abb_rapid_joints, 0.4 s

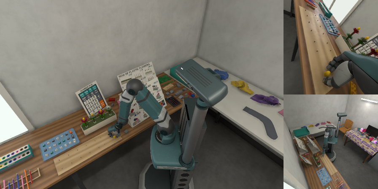R joints 17 30 138 -20 0, 455 -102 29, -8 2 -100, 96 -28 -8, 26, tips 15 26 124, 24 68 126, 7 68 126. Torso joints 625. Base. Camera 151 690 1192, 6 -75 -66, -100 -6 -3
MoveAbsJ [16.7,29.6,138.2,-19.9,-0.1], vmax, fine, tool0;
g_MoveTo 26.3;
Set_thumb [14.7,26.3,124.3];
Set_index [24.0,67.5,125.8];
Set_middle [6.5,67.5,125.5];
Set_torso [624.7];
Set_base [0.0,0.0,0.0];

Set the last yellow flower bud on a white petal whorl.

g_MoveTo 9.8;
Set_thumb [14.8,33.5,124.3];
Set_index [24.1,55.7,125.0];
Set_middle [6.5,57.3,124.7];
Set_base [-0.1,0.0,0.0];
